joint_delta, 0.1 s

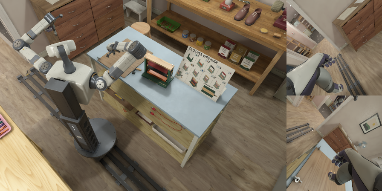R joints 142 39 -146 123 78 -10 24, 508 -99 1029, 31 4 -95, 43 89 18, 31, tips 15 24 124, 21 70 125, 4 70 125, -12 71 122, -28 73 109. L joints 103 69 -80 101 59 -110 81, 524 475 1115, -1 2 -100, -47 -88 -1, 74, tips 15 -2 124, 21 -91 125, 4 -91 125, -12 -91 122, -28 -93 108. Torso joints 658. Base. Camera -733 -769 2293, 56 17 -81, 29 -96 0

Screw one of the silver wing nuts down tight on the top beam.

R471520527498713422362501t500500500i500500500m500500500l500500500 L500499500500500499500501t500500500i500500500m500500500r500500499l500500500 B500500500
